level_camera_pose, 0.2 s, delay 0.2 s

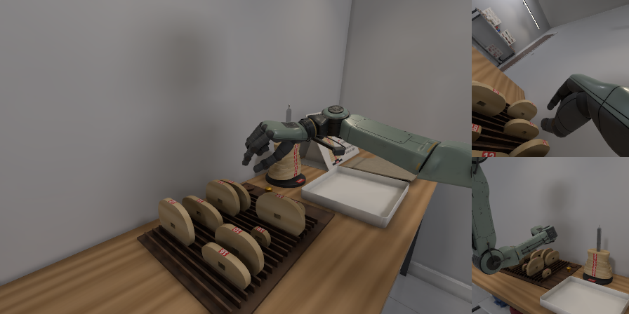R 43 204 558, -66 75 2, -70 -61 -37, 12, tips 19 35 149, 20 78 150, 8 53 89, -13 48 80. Camera 416, -1 31 95, 100 2 0
R511551389434575502430439463012t500500500i500500500m500500500r500500500

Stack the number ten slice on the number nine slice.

R505553375453588495426457448012t500499500
